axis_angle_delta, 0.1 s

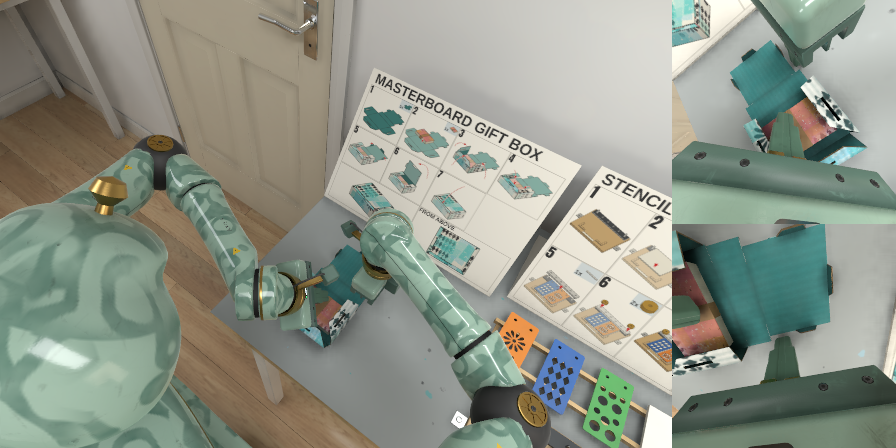R 532 -71 12, 4 -1 -100, 100 -2 4, 0. L 455 1 32, 56 -15 -81, -67 -66 -34, 0. Base. Camera 176 -185 748, 49 30 -82, 59 -81 6

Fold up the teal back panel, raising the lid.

right position: -0.9 0.3 -0.1; rotation: 0.07 -0.24 -0.97 0.6
left position: 0.2 0.0 -0.8; rotation: 0.30 0.92 0.26 0.7
base: 0.0 0.0 0.0
